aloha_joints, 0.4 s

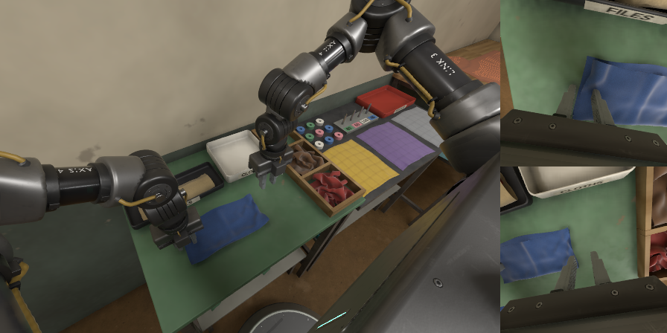R joints 111 16 -120 118 -60 8 15, 444 -131 102, 0 -1 -100, -10 -99 1, 26. L joints 101 17 -125 112 -53 -2 -7, 457 135 16, 0 -7 -100, -14 -99 7, 29. Torso joints 754. Base. Camera 161 175 615, 52 -43 -74, -60 -80 5
[1.754, 0.305, -2.177, 1.958, -0.930, -0.039, -0.120, 0.26, 1.944, 0.271, -2.095, 2.067, -1.047, 0.131, 0.264, 0.24, 0.754, 0.000, 0.000, 0.000]

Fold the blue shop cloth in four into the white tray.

[1.748, 0.303, -2.179, 1.954, -0.928, -0.043, -0.124, 0.26, 1.944, 0.271, -2.095, 2.067, -1.047, 0.131, 0.263, 0.24, 0.754, 0.000, 0.000, 0.000]
